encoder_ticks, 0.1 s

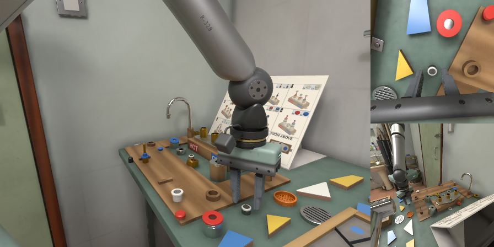R joints 8 38 -26 113 27 35 -49, 456 -225 32, 0 0 -100, 3 100 0, 34. Torso joints 461. Base. Camera 76 -345 285, 80 56 -23, 56 -82 -4
2136,2480,1757,3330,2356,2450,1488,34,461,0,0,2048

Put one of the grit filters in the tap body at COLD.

2143,2494,1768,3330,2365,2435,1482,34,461,0,0,2048
